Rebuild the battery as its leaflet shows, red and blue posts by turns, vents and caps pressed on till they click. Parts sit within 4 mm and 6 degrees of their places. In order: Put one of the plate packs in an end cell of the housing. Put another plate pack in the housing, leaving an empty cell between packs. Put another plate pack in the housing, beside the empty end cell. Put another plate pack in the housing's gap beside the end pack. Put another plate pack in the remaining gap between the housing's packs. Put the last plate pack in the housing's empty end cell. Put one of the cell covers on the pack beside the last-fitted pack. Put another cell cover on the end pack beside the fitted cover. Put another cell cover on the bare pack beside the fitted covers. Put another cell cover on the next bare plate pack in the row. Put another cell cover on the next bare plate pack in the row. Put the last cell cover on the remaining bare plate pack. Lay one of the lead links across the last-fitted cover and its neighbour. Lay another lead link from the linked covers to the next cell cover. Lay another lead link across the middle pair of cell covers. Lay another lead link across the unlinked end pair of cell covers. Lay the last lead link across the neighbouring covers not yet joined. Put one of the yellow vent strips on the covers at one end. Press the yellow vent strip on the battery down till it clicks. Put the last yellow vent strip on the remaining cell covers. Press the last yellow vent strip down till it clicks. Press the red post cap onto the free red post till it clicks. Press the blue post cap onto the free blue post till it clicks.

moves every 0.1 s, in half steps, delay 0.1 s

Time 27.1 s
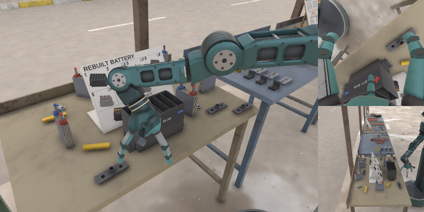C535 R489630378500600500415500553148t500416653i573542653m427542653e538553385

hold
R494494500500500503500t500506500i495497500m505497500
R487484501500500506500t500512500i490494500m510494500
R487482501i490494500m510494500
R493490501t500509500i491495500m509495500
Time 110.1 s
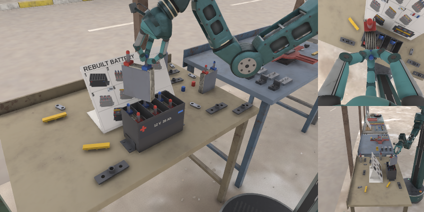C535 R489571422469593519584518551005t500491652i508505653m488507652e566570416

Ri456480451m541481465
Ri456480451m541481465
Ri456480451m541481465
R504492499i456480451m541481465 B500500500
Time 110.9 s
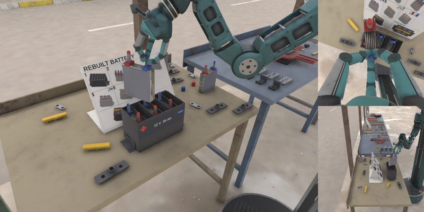C535 R489572422469593520586519547005t500491652i508505653m488507652e567570415

R500520497501530504500i456480450m541481464
R500524497501534504500i456480450m541481465
R499522499503534503500i456480450m541481465
R500514500503528503500i456480450m541481465
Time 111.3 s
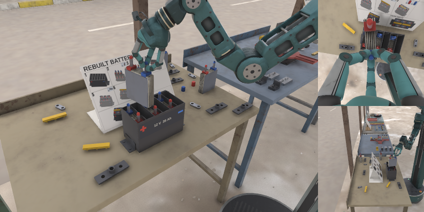C535 R488578422474593525594518528005t500491652i508505653m488507652e569573411

R501508499503520503500i456480450m541481465
R503504497503514503500t500528479i456480450m541481465
R504504499i456480450m541481465
R504504499i456480450m541481465
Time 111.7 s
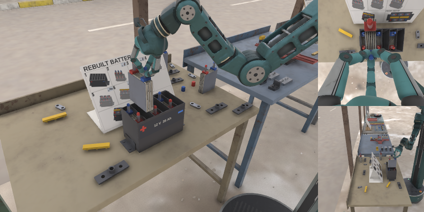C535 R488582422479593530598518512006t500491652i508505653m488507652e569573408

R504504499i456480450m541481465
R504500499i456480450m541481465
R504498499i456480450m541481465
R504496499t499528480i456480450m541481465
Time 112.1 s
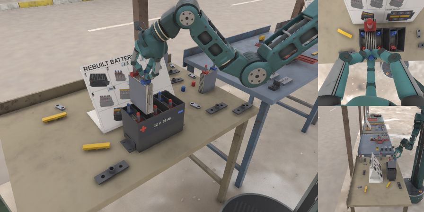C535 R488585422479593530598519511005t500490652i508505653m488507652e570574408

Ri456480450m541481465
Ri456480450m541481465
Ri456480450m541481465
Ri456480450m541482465
R503492500i456480450m541482465
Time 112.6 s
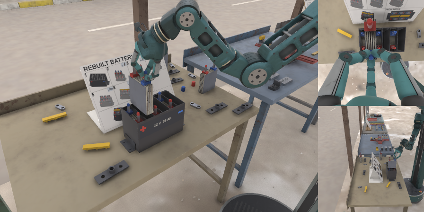C535 R488585422479593530598519512006t500490652i508505653m488507652e571575408

R503500500i456480450m541482466
R504508499501502501500i456480449m541482465
R504512499i456480449m541481464
R504514499i456480449m541482465
